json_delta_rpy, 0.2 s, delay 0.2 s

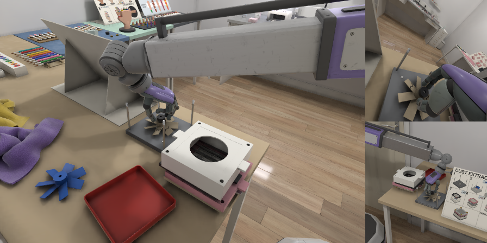R 733 50 820, 0 0 -100, -57 -82 0, 31, tips 15 24 122, 24 70 123, 6 71 122, -8 31 78, -18 32 70. Base. Camera 391 517 1216, 40 -71 -58, -85 -52 5

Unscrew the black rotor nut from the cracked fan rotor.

{"arm": {"grip": 0.24, "thumb": {"thumb_x": 0.0, "thumb_y": 1.1, "thumb_z": 0.0}, "index": {"index_x": 0.0, "index_y": -1.5, "index_z": 0.0}}}
